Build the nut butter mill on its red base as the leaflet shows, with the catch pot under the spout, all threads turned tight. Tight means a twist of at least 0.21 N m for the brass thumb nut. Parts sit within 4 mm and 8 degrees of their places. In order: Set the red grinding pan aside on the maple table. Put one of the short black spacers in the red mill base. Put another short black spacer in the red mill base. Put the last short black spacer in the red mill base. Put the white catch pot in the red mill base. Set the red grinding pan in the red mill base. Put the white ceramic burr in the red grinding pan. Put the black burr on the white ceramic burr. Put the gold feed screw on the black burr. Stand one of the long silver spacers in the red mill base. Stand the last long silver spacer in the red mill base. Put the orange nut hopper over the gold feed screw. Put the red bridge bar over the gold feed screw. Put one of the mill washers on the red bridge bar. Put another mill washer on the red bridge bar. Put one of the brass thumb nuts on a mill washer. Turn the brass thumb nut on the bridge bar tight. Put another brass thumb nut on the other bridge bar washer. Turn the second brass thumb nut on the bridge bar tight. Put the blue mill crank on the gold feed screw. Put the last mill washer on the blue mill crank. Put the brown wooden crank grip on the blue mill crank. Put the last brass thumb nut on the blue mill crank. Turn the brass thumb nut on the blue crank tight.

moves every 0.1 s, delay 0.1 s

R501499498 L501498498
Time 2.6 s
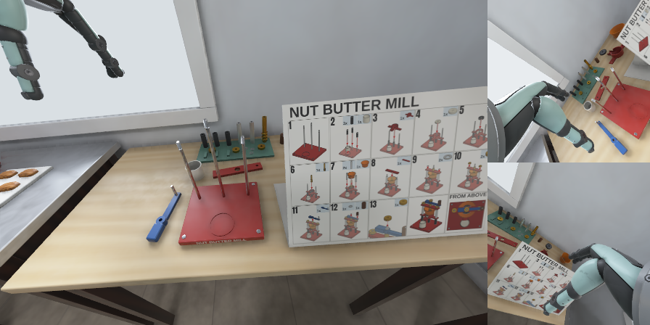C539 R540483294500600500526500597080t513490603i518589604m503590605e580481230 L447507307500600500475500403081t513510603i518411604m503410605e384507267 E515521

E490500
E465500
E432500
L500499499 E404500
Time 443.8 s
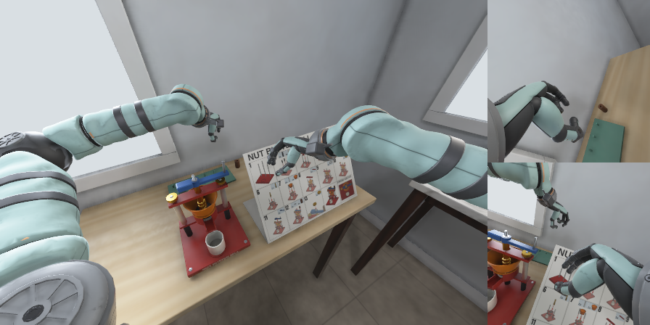C537 R512565334449586501472482594026t513520605i520559605m506559605e594548263 L467565381504597522485523404015t514480590i514441591m505463562e397535312 E528529

R482498501500496500500 L475498494500496500500 B500500478
R483499501500496500500 L476498494500496501500 B500500479
R483499501500496500500 L477498494500496501500 B500500479
R484498501500496500500 L478498494500496500500 B500500480
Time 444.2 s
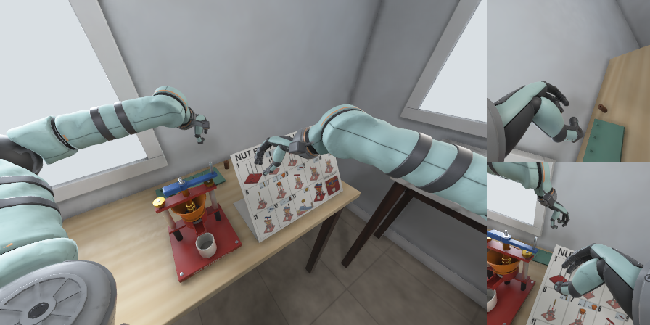C537 R505565336449586498467483593026t513520605i520559605m506559605e590548267 L458565380503597523490523403015t514480590i514441591m505463562e391533306 E528529

R485498500501496501500 L478498494500496500500 B500500480
R485499499501497500500 L480498494500496500500 B500500481
R486499500500497500500 L481498493500496500500 B500500483
R487498500500497500500 L482498493500497500500 B500500484
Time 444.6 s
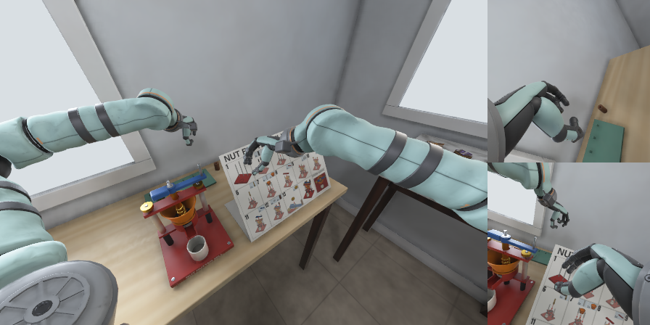C537 R498565336450586495461482591026t513520605i520559605m506559605e584549270 L448565378502597523496523403015t514480590i514441591m505463562e387530299 E528529

R488498499500497500500 L483498494500497500500 B500500484
R489498498500497500500 L485498494500497500500 B500500485
R489499498500497501500 L487498494500497501500 B500500487
R490498499 L488498494 B500500488
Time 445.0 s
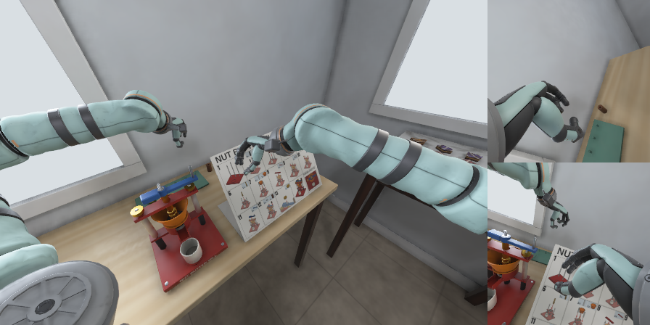C537 R492565336450586492456483588026t513520605i520559605m506559605e579549272 L440565376500597523501523403015t514480590i514441591m505463562e384527293 E528529

R492498499501498500500 L488498495500498500500 B500500489
R493498498 L490498495500498500500 B500500491
R493498498500498500500 L492498495500498500500 B500500492
R494499498 L493498496 B500500493
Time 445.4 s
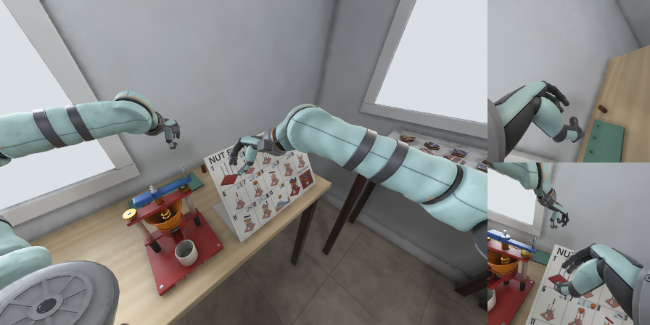C537 R489565337450586491455482587026t513520605i520559605m506559605e577549273 L436565374499597523503523403015t514480590i514441591m505463562e383525289 E528529

R496499499 L494498496500499500500 B500500494
R498498498 L496498497500499500500 B500500496
R499498498500499500500 L498498497 B500500497
R499498498 L499498498
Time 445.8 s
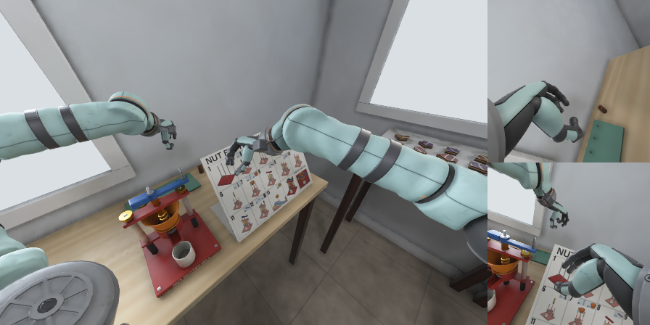C537 R487565337450586491453482587026t513520605i520559605m506559605e575549274 L434565373499597523505523403015t514480590i514441591m505463562e382524287 E528529

hold
hold
hold
E509502
E532506
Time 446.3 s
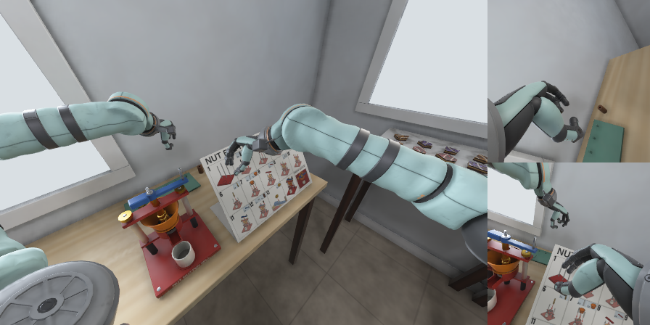C537 R487565337450586490453483587026t513520605i520559605m506559605e575549273 L434565374499597523504523403015t514480590i514441591m505463562e383524287 E528529

E563512
E586517
E591518
E574515
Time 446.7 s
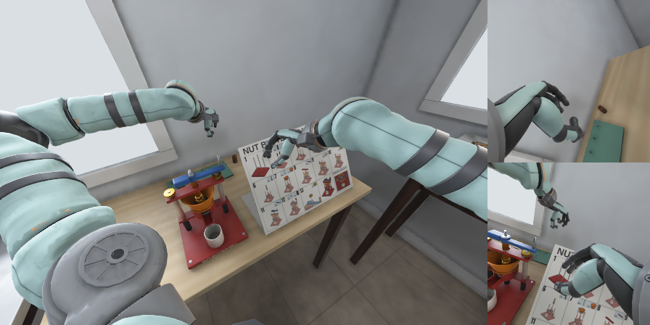C538 R515565336449586504477483596026t513520605i520559605m506559605e584549252 L474564385505597522479523405015t514480590i514441591m505463562e402524315 E543532

hold
hold
hold
hold
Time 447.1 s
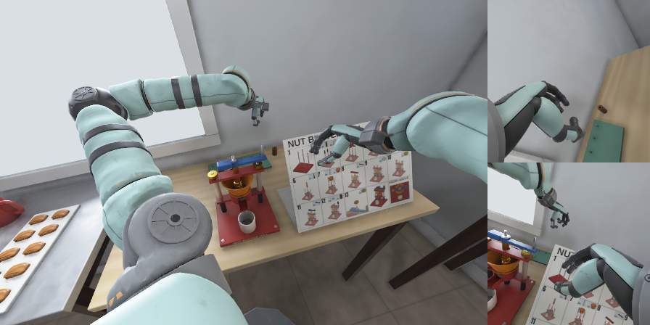C539 R536564330451586514497483598026t513520605i520559605m506559605e587548235 L505564387510597521460523411015t514480590i514441591m505463562e421523333 E555535

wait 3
Lt500500501i499499501
Lt501503505i499495507m500500507
Lt500513512i500484513m499492525
Lt500523513i501475511m498469539
Lt501526507i504477505m499450534
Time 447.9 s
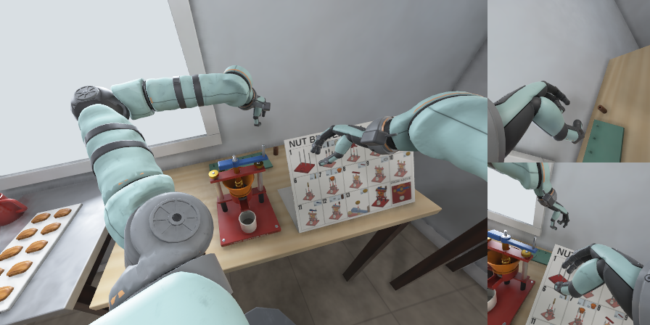C539 R537564330451586514497483598026t513520605i520559605m506559605e587548234 L506564387510597521460523411029t514488599i513430602m504461579e421523333 E555535

Lt499518502i503489501m499455518
Li503495499m500476503
Lt498504499m500490499
hold
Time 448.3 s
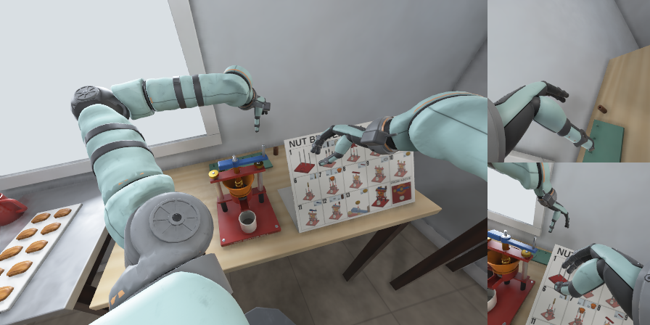C539 R537564330451586514497483598026t513520605i520559605m506559605e587548234 L506564387510597521460523411081t514509604i517413605m503414605e421523333 E555535

Lm500497500
hold
L501501501500501500500t500496501i500503500m500506500
L503508506500503500500t500490501i500509500m500512500
L507517513500505500500t500488501i500510500m500513500
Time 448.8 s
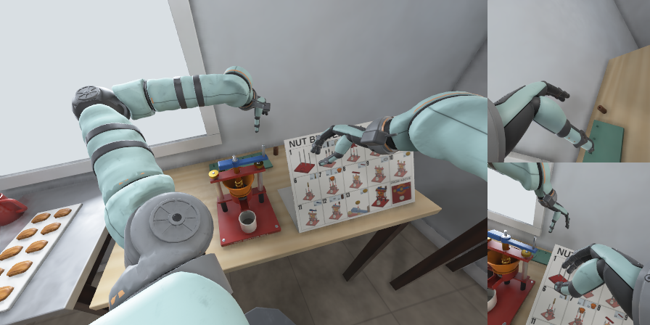C539 R537564330451586514497483598026t513520605i520559605m506559605e587548235 L507565389510597520458523412077t513507604i517418606m503416605e422524334 E555535

L511527521500507500500t500487500m500512500
L514534526500508500500t500488500i500508499m500512500
L515538529501510500500m500507500
L516540531501511500500t500495500i500504500m500502500
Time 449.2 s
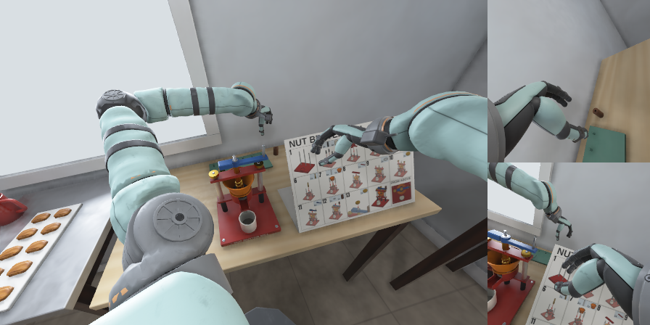C539 R537564330451586514497483598026t513520605i520559605m506559605e587548235 L512578398512598519449522417052t513493604i517428605m503430605e426527339 E555535

L516540531501511500500t500499500m500501500
L516540531501510500500i500501500
L516540531501510499500t500496500i500503500m500502500
L516539530501510499500t500499500i500501500m500501500
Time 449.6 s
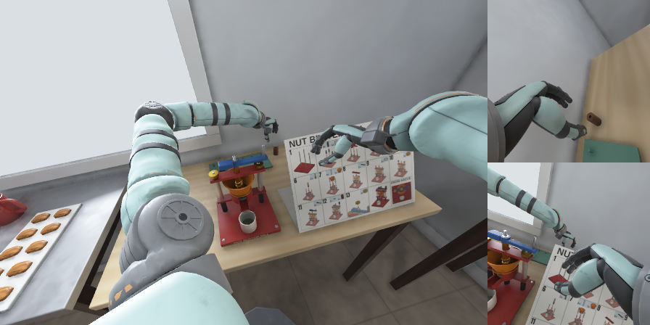C539 R537564330451586514497483598026t513520605i520559605m506559605e587548234 L520599414515598516435522427046t513490605i517431605m503432605e440541349 E555535

L515536527501510500500i500501500
L511531521501508500500t500495500i500504500m500502500
L506523512t499500500i501500500m500500501
L502515504501501500500t500496500i500503500m500502500
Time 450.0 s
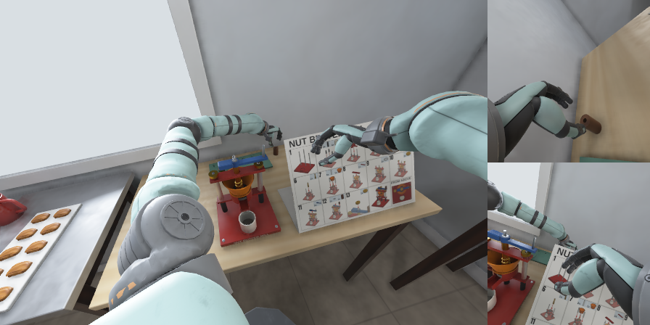C539 R537564330451586514497483598026t513520605i520559605m506559605e586548234 L525612423516598514427522435042t513487605i517433605m503433605e449552352 E555535

L501506499t499500500i500501500
L500500498t500499500
Lt500501500
hold
hold
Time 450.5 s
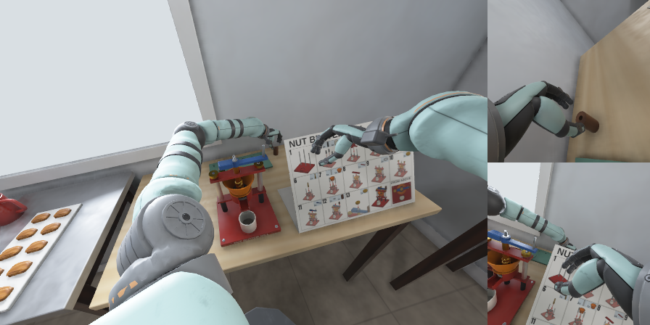C539 R537564330451586514497483598026t513520605i520559605m506559605e587548234 L525615424516597515427522435040t513487605i517434605m503434605e451555353 E555535

hold
hold
L500497497
L501496496
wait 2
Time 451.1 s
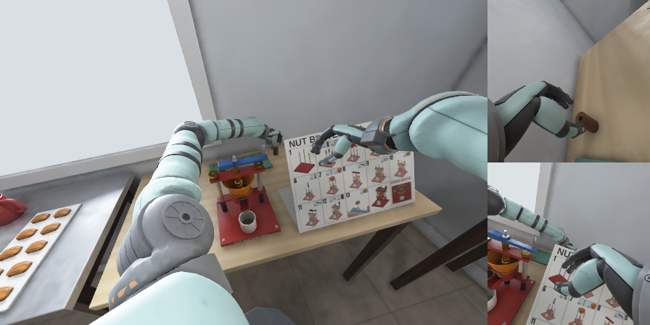C539 R537564330451586514497483598026t513520605i520559605m506559605e587548234 L526615423516597515427522435040t513487605i517434605m503434605e451555353 E555535

hold
L500507499
L500516500500501499500
L500518500
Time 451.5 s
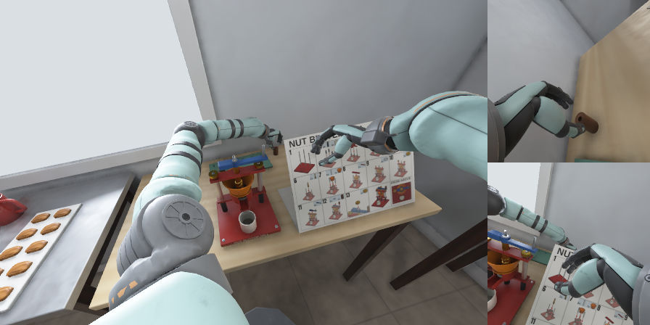C539 R537564330451586514497483598026t513520605i520559605m506559605e587548234 L526616424516597515427522435040t513487605i517434605m503434605e452556353 E555535

L499515499500500500500
L499508498
hold
hold
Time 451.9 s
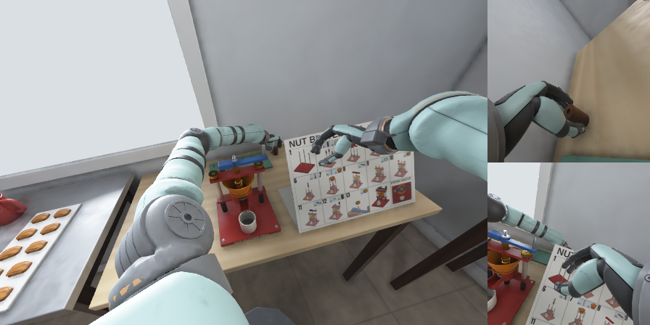C539 R537564330451586514497483598026t513520605i520559605m506559605e587548234 L526624424517597515427522436040t513487605i517434605m503434605e453561353 E555535

hold
Lt500497500i500503500m500503500
Lt500495500i500505500m500505500
Lt500495500i500505500m500505500
Lt500495500i500505500m500505500
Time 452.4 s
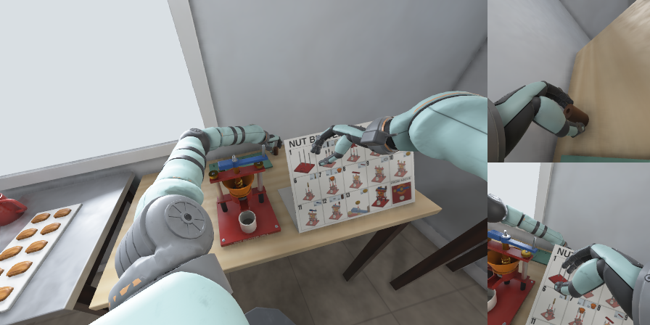C539 R537564330451586514497483598026t513520605i520559605m506559605e587548234 L526624424517597515427522436036t513485605i517437605m503437605e453561353 E555535

Lt500496500i500505500m500505500
Lt500496500i500505500m500505500
Lt500496500i500505500m500505500
Lt500495500i500506500m500505500
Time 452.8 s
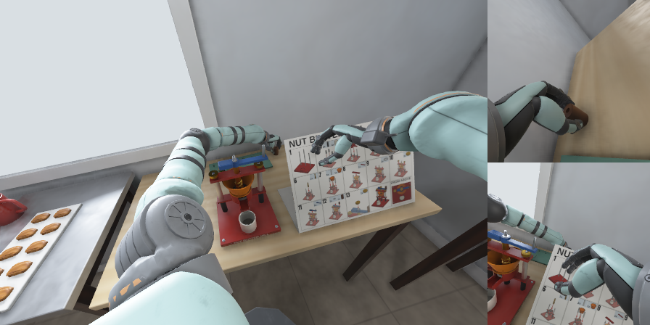C539 R537564330451586514497483598026t513520605i520559605m506559605e587548234 L526624424517597515427522436025t513480605i517443605m503443605e453561353 E555535

Lt500500499i500501500m500505500
Lm500503500
Lt501492498i500506498m500501499
Lt501486497i500509497m500502498
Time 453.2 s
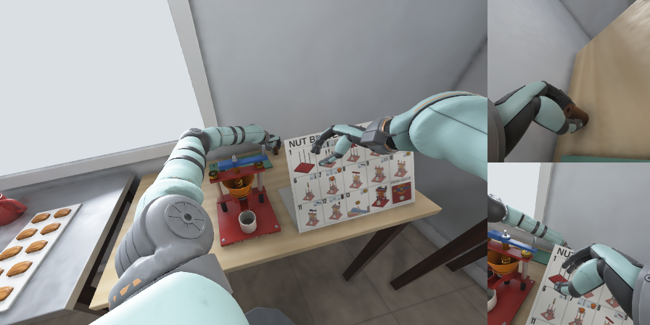C539 R537564330451586514497483598026t513520605i520559605m506559605e587548234 L526624424517597515427522436021t513480604i518445606m503448605e453561353 E555535

L500497498
L500492497
L500486497i499509498e501491501
L500482498
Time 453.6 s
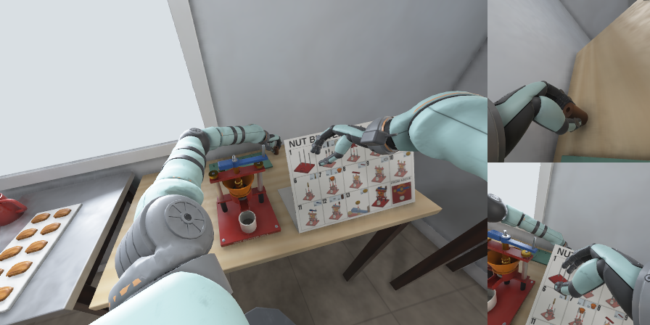C539 R537564330451586514497483598026t513520605i520559605m506559605e587548234 L526623424517597515427523436018t512477604i518446605m503448604e453560353 E555535

L499481498
L500487497
L500494498
hold
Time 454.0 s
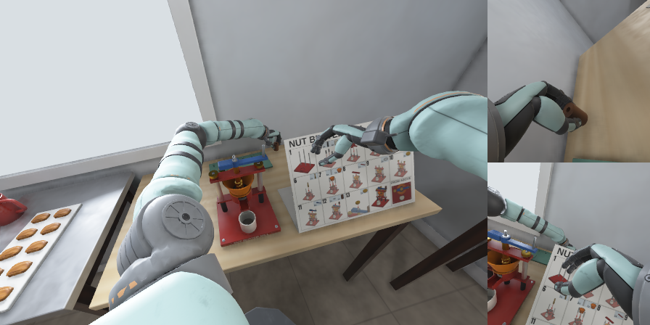C539 R537564330451586514497483598026t513520605i520559605m506559605e587548234 L526617424517597515427523436018t512477604i518446606m503448604e452556353 E555535

hold
L498490491500501500500
L496482483499502500500
L493473475499503501500t502488497i500510497m500502500
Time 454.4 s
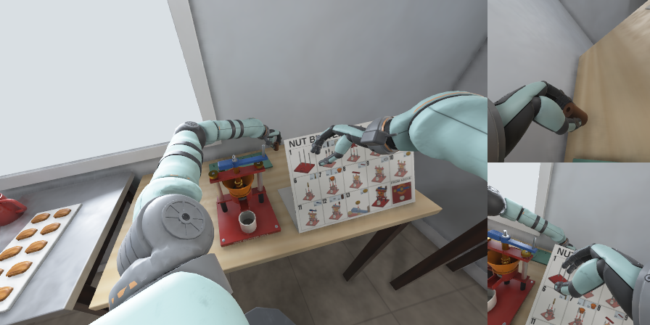C539 R536564330451586514497483598026t513520605i520559605m506559605e586548234 L525614422517597514426522436018t512477604i518446606m503448604e449552352 E555535

L491466468499505501500t503486496i500511496
L491461463498506501500t503485496i499512496m500503499
L490460461498506502500t503484496i499512496
L490460459498506502500
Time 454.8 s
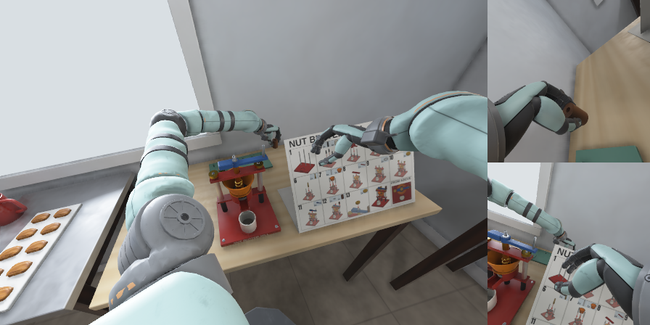C539 R537564330451586514497483598026t513520605i520559605m506559605e587548234 L522602411517598512422521441017t512477604i518446605m503448605e440543349 E555535

L490461458497506501500
L489462457497506501500
L489463456497506502500
L489464456497506502500
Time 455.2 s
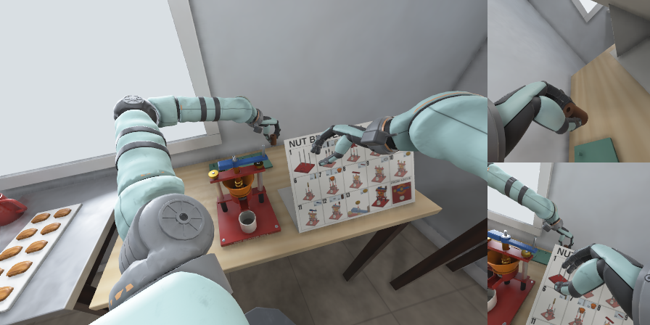C539 R537564330451586514497483598026t513520605i520559605m506559605e587548234 L517586393516598508417518447017t513477604i518446605m503449604e429530341 E555535

L489464456498506502500
L489465455498506501500
L488465455497506501500
L488465456497506502500e483492479
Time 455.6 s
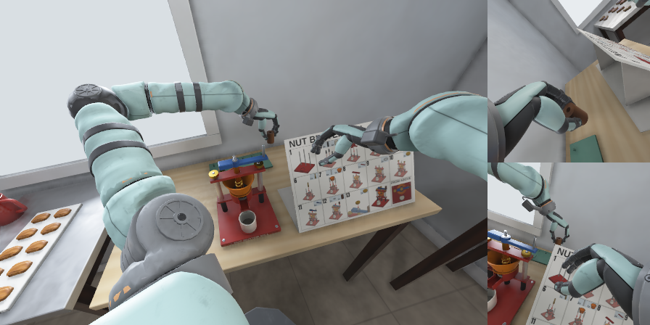C539 R537564330451586514497483598026t513520605i520559605m506559605e587548234 L511570372514599504412514454017t513477604i518446605m503449604e418520328 E555535

L489465457497507502500
L490467459497506501500
L491473464498505501500
L494488475498504501500
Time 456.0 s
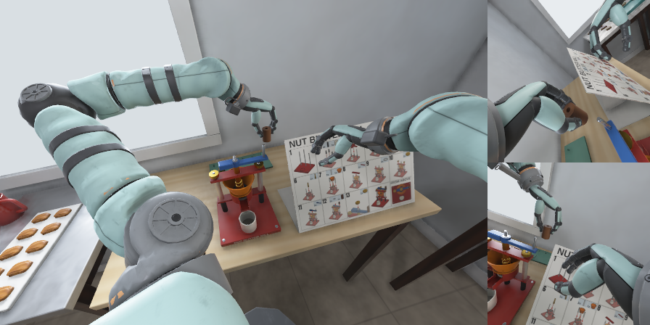C539 R537564330451586514497483598026t513520605i520559605m506559605e587548235 L507558357512599501409511460017t513477604i518446605m503449604e412518321 E555535

L497501487
L499504495
hold
hold
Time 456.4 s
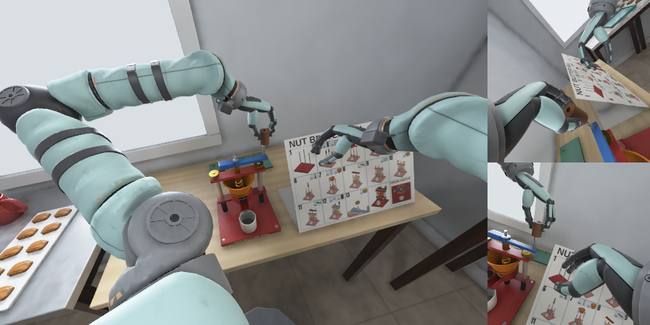C539 R537564330451586514497483598026t513520605i520559605m506559605e587548235 L505557350511599498407510463017t513477604i518446605m503449604e410517318 E555535

hold
hold
L499499497503500501500
L498499497504500502500
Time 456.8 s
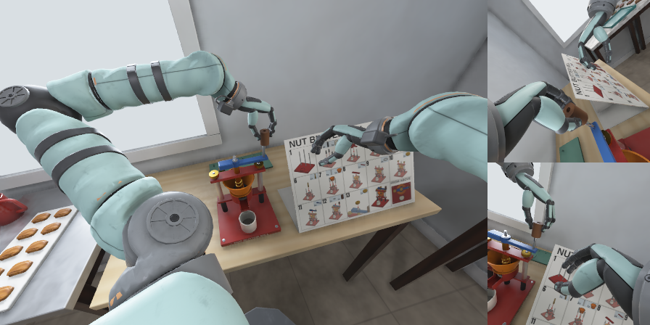C539 R537564330451586514497483598026t513520605i520559605m506559605e587548235 L505557350511599499407510464017t513477604i518446605m503449604e410518317 E555535

L499499497503501502500
L500500498
L500501498500500500500
L499502498
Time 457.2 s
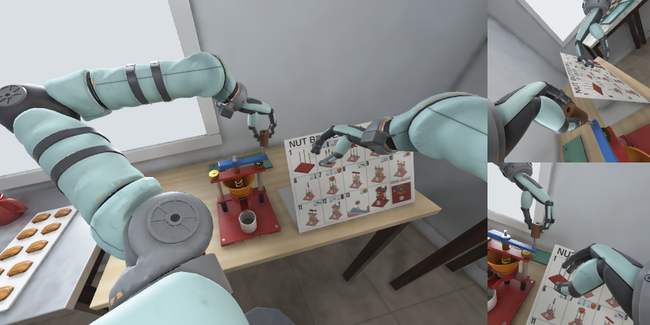C539 R537564330451586514497483598026t513520605i520559605m506559605e587548235 L505557350509600503407509465017t513477604i518446605m503449604e410517317 E555535

L499502499t503484495i499513496m501501500
L499502499
hold
L500499498
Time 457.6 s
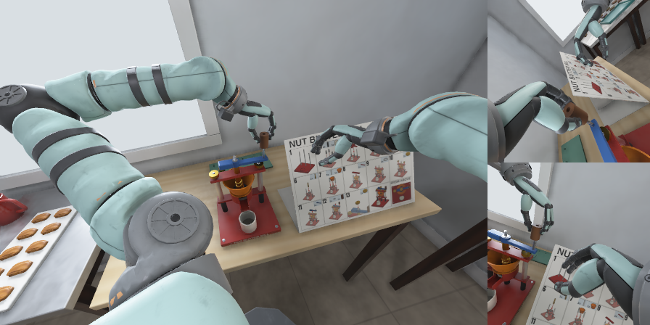C539 R537564330451586514497483598026t513520605i520559605m506559605e587548235 L505559350509600502407509464017t513477604i518446606m504448605e410517317 E555535

L500499498
hold
hold
hold
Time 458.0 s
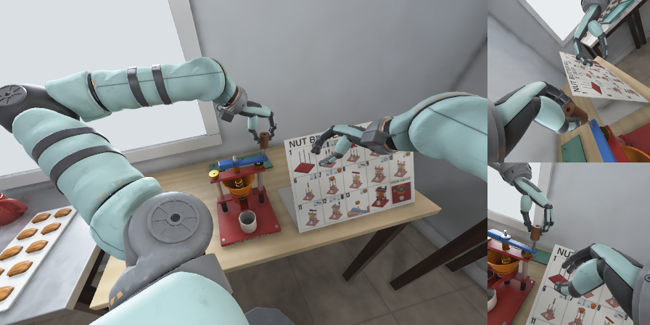C539 R537564330451586514497483598026t513520605i520559605m506559605e587548235 L505559350509600502407509464017t513477604i518446606m504448605e410517317 E555535

hold
L499499499
hold
hold
L500494499
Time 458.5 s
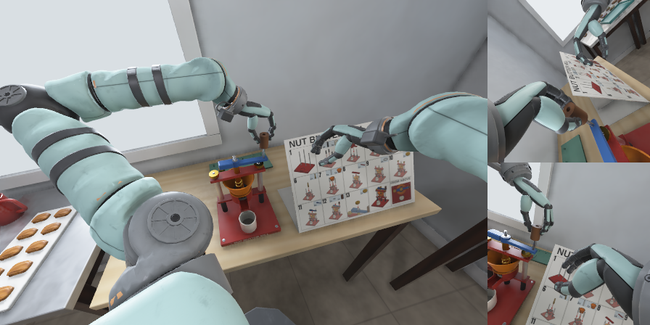C539 R537564330451586514497483598026t513520605i520559605m506559605e587548235 L505559350509600502407509464017t513477604i518446606m504448605e410517317 E555535

L500490500
L500492499
L500496498
hold
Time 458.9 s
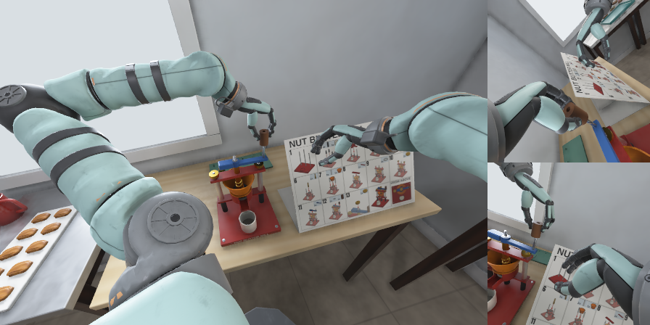C539 R537564330451586514497483598026t513520605i520559605m506559605e587548235 L505557350509600502407509464017t513477604i518446606m504448605e410517317 E555535

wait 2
L500499501499500500500
L501499502497500501500
L501500501
L500501499
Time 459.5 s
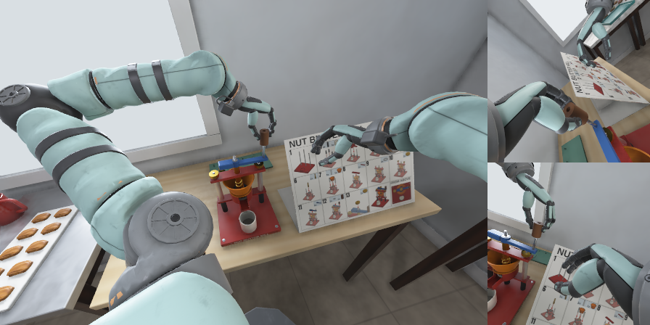C539 R537564330451586514497483598026t513520605i520559605m506559605e587548235 L505557351508600500407508464017t513477604i518446606m504448605e411517318 E555535

L499501498
L499502498
L499503498
L500503498
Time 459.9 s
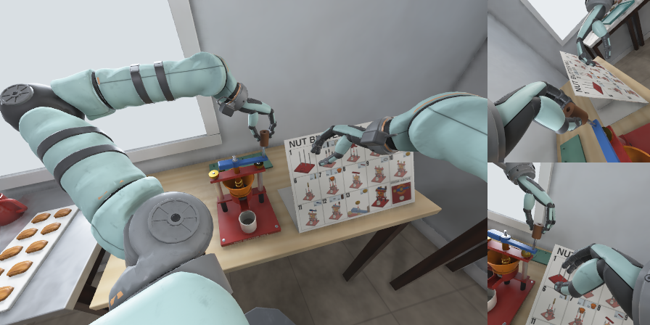C539 R537564330451586514497483598026t513520605i520559605m506559605e587548235 L505558351508600499407507464017t513477604i518446606m504448605e411517318 E555535

L500501499
hold
hold
hold
